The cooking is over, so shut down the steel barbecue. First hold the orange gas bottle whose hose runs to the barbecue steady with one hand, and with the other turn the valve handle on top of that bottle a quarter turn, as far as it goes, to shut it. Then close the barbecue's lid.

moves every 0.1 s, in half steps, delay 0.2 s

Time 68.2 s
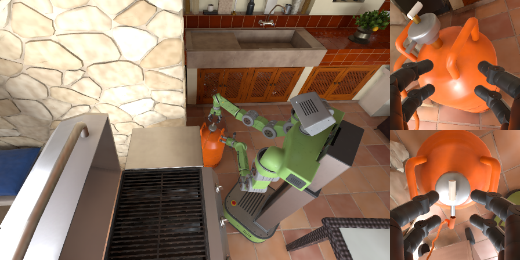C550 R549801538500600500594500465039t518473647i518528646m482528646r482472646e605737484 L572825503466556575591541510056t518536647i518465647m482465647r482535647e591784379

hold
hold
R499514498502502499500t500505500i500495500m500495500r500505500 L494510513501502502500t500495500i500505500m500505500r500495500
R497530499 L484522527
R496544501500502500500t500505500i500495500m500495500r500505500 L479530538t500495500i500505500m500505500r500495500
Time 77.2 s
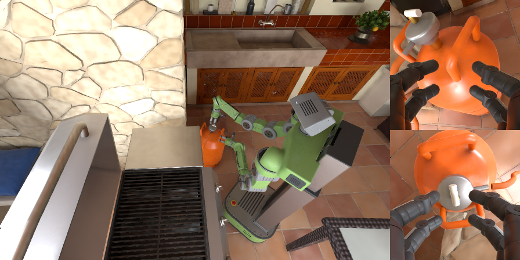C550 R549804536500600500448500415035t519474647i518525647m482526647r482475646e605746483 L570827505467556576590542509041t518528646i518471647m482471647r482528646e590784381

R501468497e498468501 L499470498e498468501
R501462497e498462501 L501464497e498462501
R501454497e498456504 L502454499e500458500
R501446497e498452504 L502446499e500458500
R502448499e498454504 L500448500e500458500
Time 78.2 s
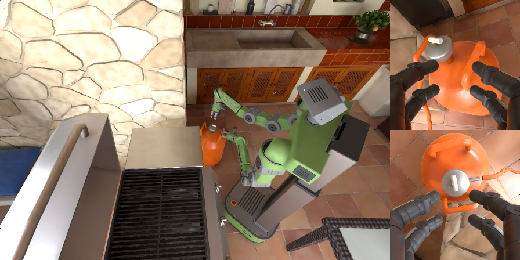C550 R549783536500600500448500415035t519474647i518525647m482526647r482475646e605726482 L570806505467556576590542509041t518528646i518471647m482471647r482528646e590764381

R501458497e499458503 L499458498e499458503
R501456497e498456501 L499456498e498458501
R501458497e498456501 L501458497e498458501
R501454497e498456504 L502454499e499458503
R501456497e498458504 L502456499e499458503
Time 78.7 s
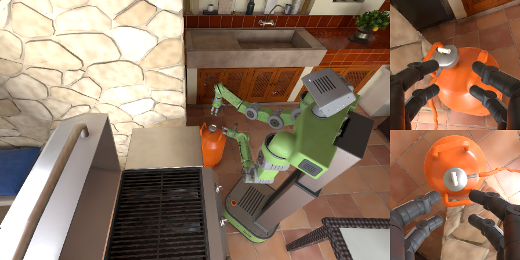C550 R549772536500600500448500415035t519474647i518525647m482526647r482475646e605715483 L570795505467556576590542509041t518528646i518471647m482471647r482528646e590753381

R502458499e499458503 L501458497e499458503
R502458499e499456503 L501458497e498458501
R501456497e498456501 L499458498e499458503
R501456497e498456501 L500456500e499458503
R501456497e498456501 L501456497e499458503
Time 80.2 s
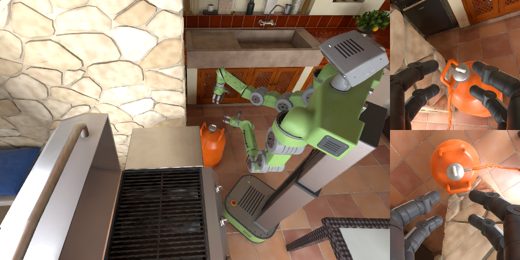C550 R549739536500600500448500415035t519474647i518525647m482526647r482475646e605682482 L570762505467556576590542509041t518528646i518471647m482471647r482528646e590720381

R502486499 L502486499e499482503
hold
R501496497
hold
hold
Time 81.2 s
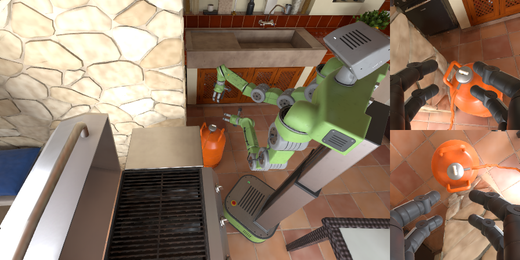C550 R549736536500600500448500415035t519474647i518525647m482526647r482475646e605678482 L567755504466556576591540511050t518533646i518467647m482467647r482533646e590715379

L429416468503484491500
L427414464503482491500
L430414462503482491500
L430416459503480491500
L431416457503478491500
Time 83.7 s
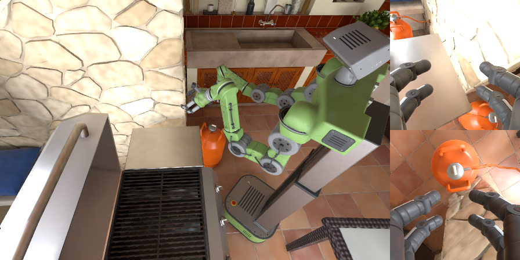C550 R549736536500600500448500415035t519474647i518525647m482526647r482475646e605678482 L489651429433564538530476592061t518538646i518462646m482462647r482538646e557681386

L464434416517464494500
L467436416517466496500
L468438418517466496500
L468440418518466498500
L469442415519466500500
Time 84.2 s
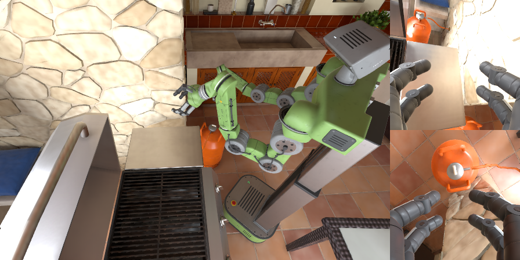C550 R549735536500600500448500415035t519474647i518525647m482526647r482475646e605678482 L480636409428563527501462592061t518538646i518462646m482462647r482538646e551669380

L469444415519466500500
L471446416518466502500
L473448418518466502500
L473450418519466504500
L473452418520466506500
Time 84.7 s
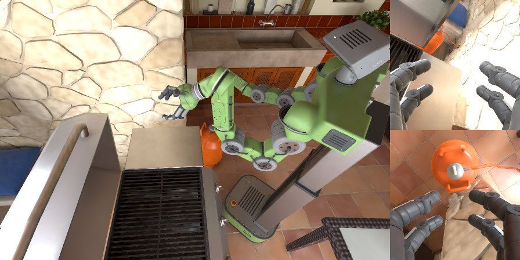C550 R549736535500600500448500415035t519474647i518525647m482526647r482475646e605678482 L470620384421560513471445578061t518538646i518462646m482462647r482538646e541655371

L473454418519466507500
Re497500502 L473456418519466507500e478472469
Re497502502 L473458418520466509500e484472468
Re497502502 L473458418519468511500e484476468
L473460418519468511500
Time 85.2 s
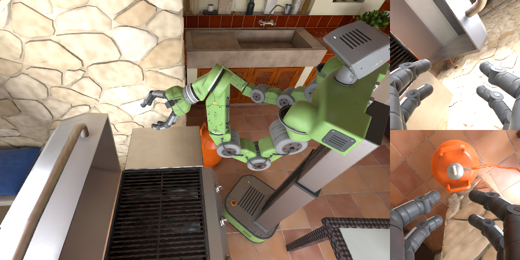C550 R549736535500600500448500415035t519474647i518525647m482526647r482475646e605679482 L461608362417555499453431555061t518538646i518462646m482462647r482538646e534647362

L470464417519468511500
L468466418518468512500
L465470418519468514500
L465474418519468514500
L461478418519468514500
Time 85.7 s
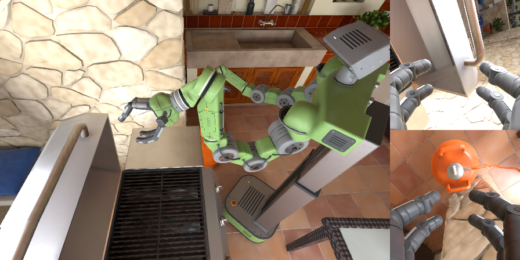C550 R549735535500600500448500415035t519474647i518525647m482526647r482475646e605679483 L452599339414549484448419526061t518538646i518462646m482462647r482538646e527641352

L456482419517470515500
L449490419517472515500
L441496421515474512500
L440506434508484509500
L443512449
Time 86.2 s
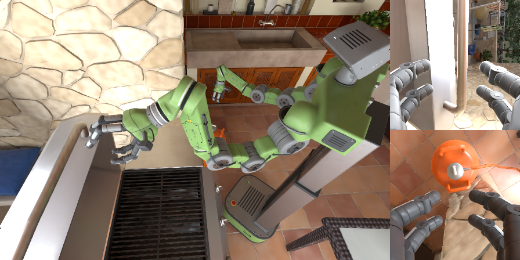C550 R549735535500600500448500415035t519474647i518525647m482526647r482475646e605679483 L438595316416544469454411499061t518538646i518462646m482462647r482538646e520638343

L454516466
L468514480
L486508493
hold
hold
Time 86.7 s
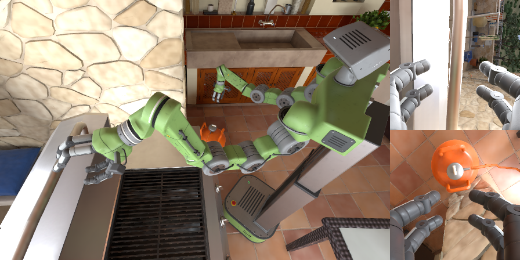C550 R549735535500600500448500415035t519474647i518525647m482526647r482475646e605679483 L427598307416543467455411497061t518538646i518462646m482462647r482538646e517638339

L504498502
hold
L506498501
L507498503
hold
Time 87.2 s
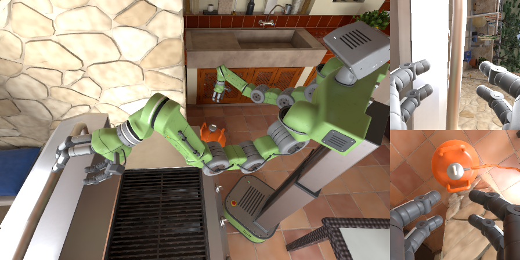C550 R549735535500600500448500415035t519474647i518525647m482526647r482475646e605679483 L427599308416543467456410497061t518538646i518462646m482462647r482538646e517638339

hold
hold
L488506493t500495500i500505500m500505500r500495500
L470514486t500489500i500511500m500510500r500490500
L450522478t500491499i500513498m500513498r500487498
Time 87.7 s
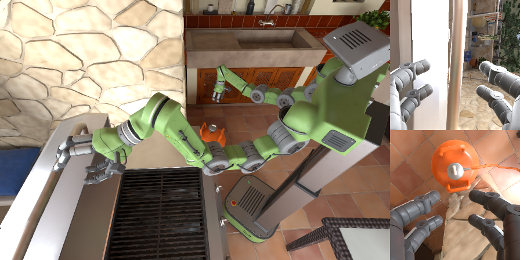C550 R549735535500600500448500415035t519474647i518525647m482526647r482475646e605679483 L426599307416543467456410497059t518537646i518462647m482463647r482537646e517638339

L441526476t500499500i500501500m500501500r500499500
L444526477t500498501i500501501m500501501r500498501
L455522479t500491499i500512498m500512498r500488498
L469514485t500499500i500502500m500502500r500499500
L479508490t500497500i500504500m500504500r500497500
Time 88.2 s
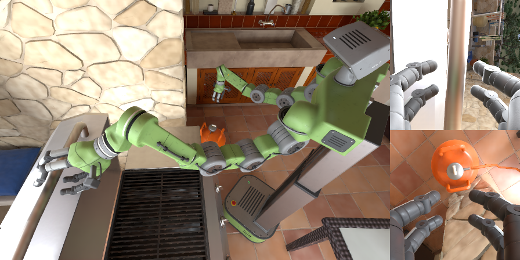C550 R549736535500600500448500415035t519474647i518525647m482526647r482475646e605679483 L411606302416543467455411497037t518527647i518473646m482474646r482526646e514636337

L492502495t500496500i500502501m500503501r500498501
Lt500496501m500504501r500497501
L504496499498500501500t500496500i500504500m500504500r500496500
Lt500495500i500504500m500505500r500496500
Lt500495500i500504500m500505500r500495500
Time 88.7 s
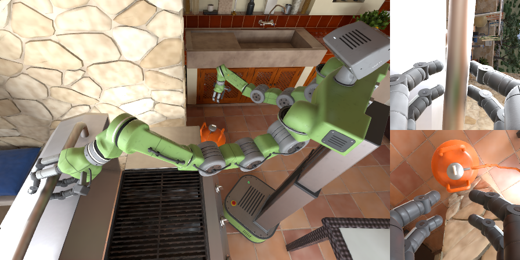C550 R549735535500600500448500415035t519474647i518525647m482526647r482475646e605679483 L408608300416543467456410497026t518521647i518479646m482480647r482522646e513635337

L506498501t500495500i500504500m500505500r500496500
Lt500495500i500504500m500505500r500496500
Lt501495500i500504500m500505500r500496500
L517498501t501497500i500504500m500505500r500496500
L532502501t500501500i500504500m500505500r500496500
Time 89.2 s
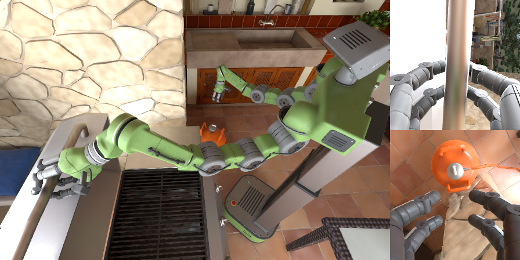C550 R549735535500600500448500415035t519474647i518525647m482526647r482475646e605679483 L408608300416542467456410498013t518514647i518485646m482487647r482515646e513635337

L552504502501500497500t500499499i500504500m500505500r500496500
L573504502i500504500m500505500r500496500
L596508504502500496500i500505500m500505500r500499500
L610516504501500494500i500495500m500492500r500502499
L613524505502498492500t500491496i500493500m500490500r500503499
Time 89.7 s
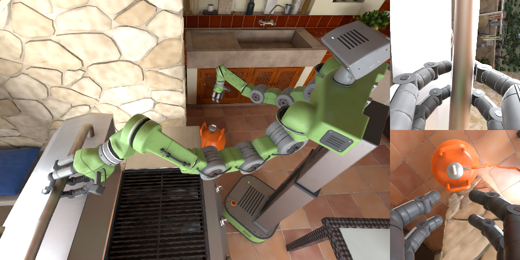C550 R548736535500600500448500415035t519474647i518525647m482526647r482475646e606679482 L420610301416544467454411498016t518523649i518491647m482494647r482513648e517644336

L609528505t500490496i500493500r500503499
L603534504503500493500t500489496
L599538505502502492500t500490496i500499500r500501500
L597544506502500492500t500490496r500499500
L596546504502500492500r500499500
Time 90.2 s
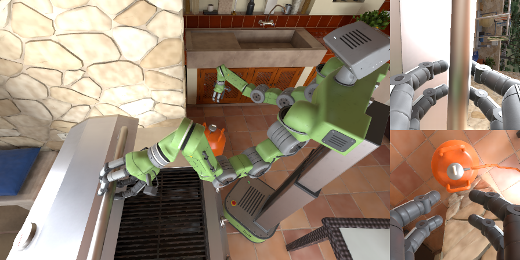C550 R549736535500600500448500415035t519474647i518525647m482526647r482475646e606679483 L446616303418547468451413498019t518518647i518484647m482485647r482517646e525655335

L594548505502500492500
L593548506502500492500t500498500
Re498488501 L590554506502500492500t500504502e531522504
Re498490501 L587556505502502492500t500506503e558548505
L584560505503502493500
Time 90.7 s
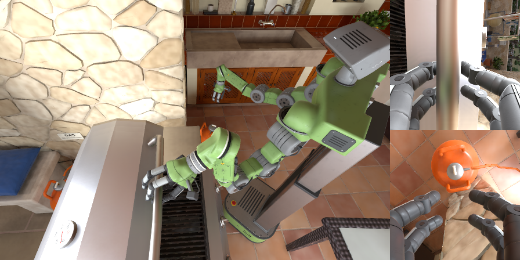C550 R549735535500600500448500415035t519474647i518525647m482526647r482475646e605678483 L472631304421553468445417497013t518511645i518482647m482484647r482516646e542671335

L583562503503500493500i500504499m500501499
Re498500501 L582564504501502490500i500505499m500502499e573542524
L579564504501502487500t500497500i500504499r500498500e575536527
Re498502501 L577564505502502482500t500495500i500503499m500502499r500496500e573522536
Re498502501 L574566504504504476500t500495500m500502499r500496500e572510541
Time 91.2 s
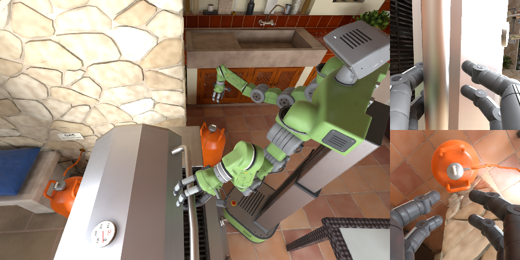C550 R549735535500600500448501415035t519474647i518525647m482526647r482475646e605678483 L493650306424558470440420496021t518515647i518478648m482481647r482515646e562686340

L570572505505504475500t500495500i500504499m500502499r500496500
L567574504505502475500t500495500i500505498m500502499r500496500
L564576503504502473500t500495500i500505498m500502499r500495500
L562578503504504473500t500496500r500495500
L558580505507504474500i500506498m500502499r500495500
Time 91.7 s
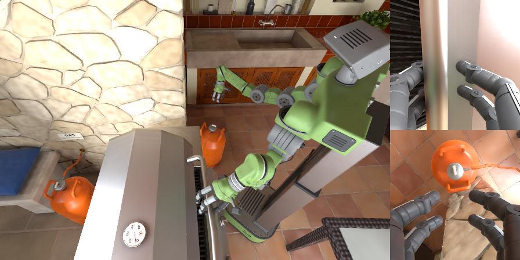C550 R549735535500600500448500415035t519474647i518525647m482526647r482475646e605679483 L509669307435571474427432495018t518507647i518474649m482478647r482510646e576691348

L555582504507502474500t500497498i500512496m500508498r500495498
L551584505507502474500t500487492i500529489m500525490r500481489
L548584504505504475500t500476484i500546477m500541478r500468476
L544584505505504475500t500473480i500551467m500547468r500465469
L541586504506502477500i500544470m500541471r500469473
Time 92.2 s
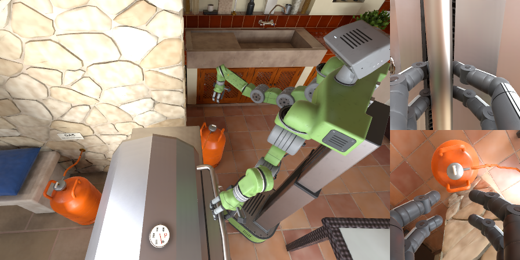C550 R549735535500600500448501415035t519474647i518525647m482526647r482475646e605679483 L523696308452586482414450495000t518498643i518482646m482486645r482496641e589697361

L539578505504500481500t500475481i500543471m500541471r500468473
L535568506502500482500
L529556505502500484500
L527548504501500487500
L524538504501500490500
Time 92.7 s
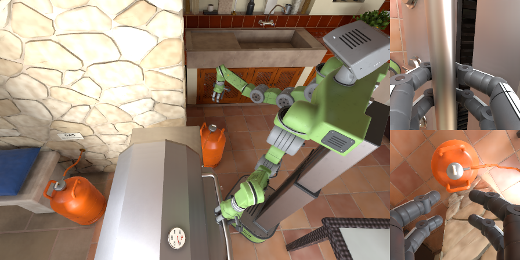C550 R548735535500600500448501415035t519474647i518525647m482526647r482475646e605679483 L530720308466593488407465494000t518496642i518487644m482487644r482496640e594701367

L522530505501498490500
L519520504499498491500
L517514503498498494500m500541471
L517508503498498494500t500474481
L517504503
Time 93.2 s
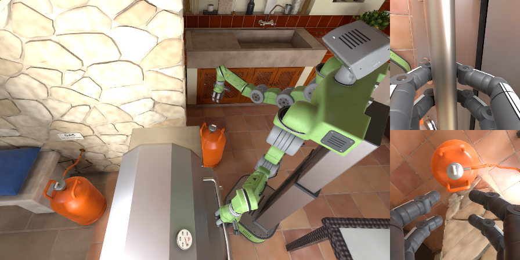C550 R548735535500600500448501415035t519474647i518525647m482526647r482475646e606679483 L532732308472596491404471495000t518497643i518488645m482488644r482496640e595703368

L515498505498498497500t500474480i500540470r500467472
L514496503498498497500t500473479m500541470
L514494503
L514494503498498497500t500483488i500532481m500532481r500477484
L514496503t500500498i500510496m500510496r500497499
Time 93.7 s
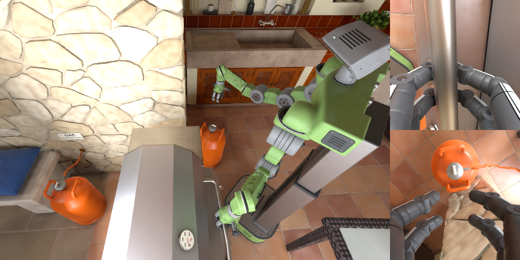C550 R548735535500600500448501415035t519474647i518525647m482526647r482475646e606679483 L532736309474596491404474495000t518497643i518488645m482488644r482496641e596704369

L514500503t500512503i500494502m500494502r500512505
Lt500516503i500488502m500488502r500518505
Lt500521502i500480502m500483502r500521504
Li500487501m500488501r500516502
Lt500507500i500495500m500495500
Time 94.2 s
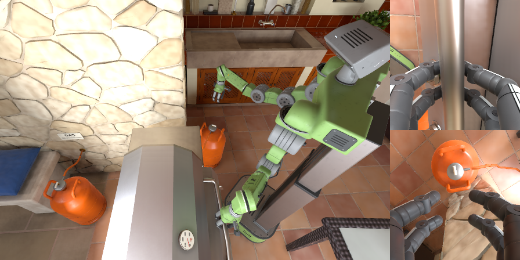C550 R549736535500600500448500415035t519474647i518525647m482526647r482475646e605679483 L535736309475596490403475495022t518516647i518479647m482478647r482513646e596704369

Li500502500m500501500
Lt500499500i500504500m500503500
L501500497i500504500m500504500
Lm500504500
L499500498
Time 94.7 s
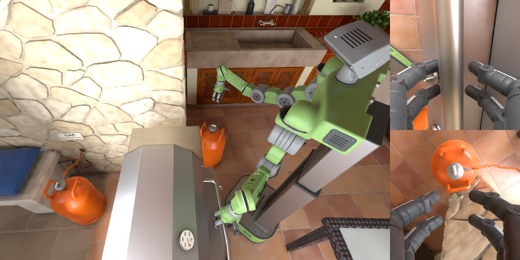C550 R549736535500600500448500415035t519474647i518525647m482526647r482475646e605679483 L534736309476597490403475494032t518523647i518475647m482474647r482522647e596704369

Lm500501500
L502500499
hold
L504490499t500505500i500495500m500495500r500506500
L508470502t500510500i500490500m500489500r500511500
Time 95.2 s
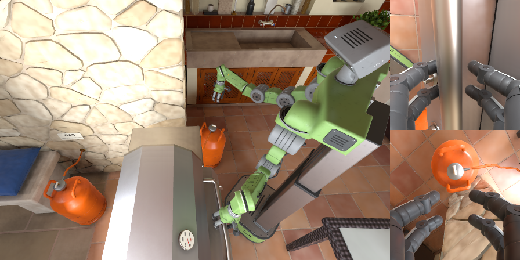C550 R549736535500600500448500415035t519474647i518525647m482526647r482475646e605679483 L534736309476597490403475494030t518523647i518477647m482477647r482522647e596704369

L515446505
L522420507m500494500
L524414508
L522424507
L512448504
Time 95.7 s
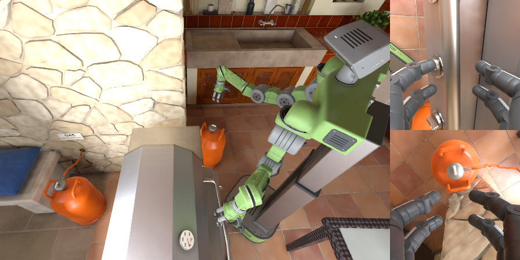C550 R549736535500600500448500415035t519474647i518525647m482526647r482475646e605679483 L538721310475596490403475494049t518533647i518468647m482467647r482533647e595698369

L506478501
L502496499
hold
hold
hold
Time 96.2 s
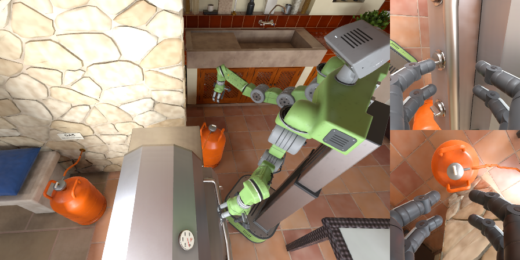C550 R549736535500600500448500415035t519474647i518525647m482526647r482475646e605679483 L539714311476597490403475494050t518533647i518467647m482467647r482533647e595694368

hold
L504498499
hold
L503500498
hold
